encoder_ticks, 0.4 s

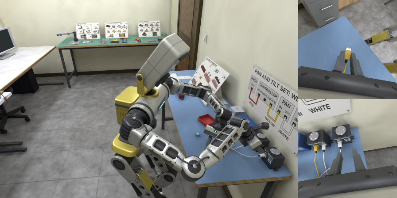R joints 72 12 -63 82 -133 74 31, 595 31 946, 56 32 -76, 50 -87 0, 28. L joints 66 37 -74 106 -81 70 -48, 376 16 865, -20 -57 -79, -94 34 0, 16. Torso joints 349. Base. Camera 379 -784 1627, -34 79 -51, 92 39 -2
2863,2190,1332,2985,539,2894,2403,28,2796,2471,1212,3254,1124,2843,1501,16,349,0,0,2048

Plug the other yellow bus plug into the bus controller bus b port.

2863,2190,1332,2984,539,2894,2403,28,2834,2541,1242,3367,1064,2795,1761,0,349,0,0,2048
